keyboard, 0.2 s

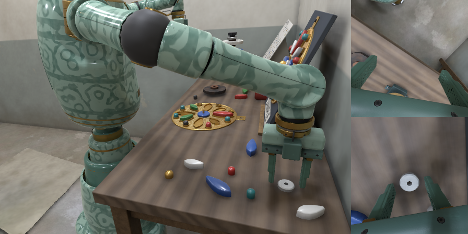R 218 363 436, 0 100 -1, 92 0 -38, 52. L 11 167 1290, 1 100 0, -5 0 100, 110. Base. Camera 388, -3 41 91, 100 8 0

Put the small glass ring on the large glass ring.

R> a1 f6
